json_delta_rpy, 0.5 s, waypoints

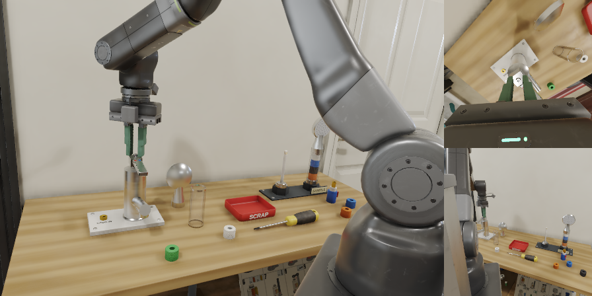R 641 -45 186, 0 0 -100, -92 -39 0, 18. Base. Camera 91 495 415, 48 -84 -26, -85 -51 8

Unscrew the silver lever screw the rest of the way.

{"arm": {"position": {"x": -0.4, "y": 0.0, "z": -1.9}, "rotation": {"roll": 0.0, "pitch": 0.3, "yaw": -66.7}}, "base": {"forward": -0.1, "left": 0.0, "turn_left": 0.0}}
